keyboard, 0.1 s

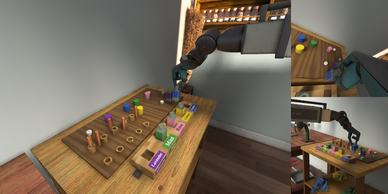R 146 244 573, -1 100 0, -44 0 90, 0, tips 16 33 122, 16 63 122, 7 33 70, -8 29 65, -17 31 56. Camera 367, -1 46 89, 100 2 0

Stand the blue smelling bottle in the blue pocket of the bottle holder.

> d11 f5 s5 e1
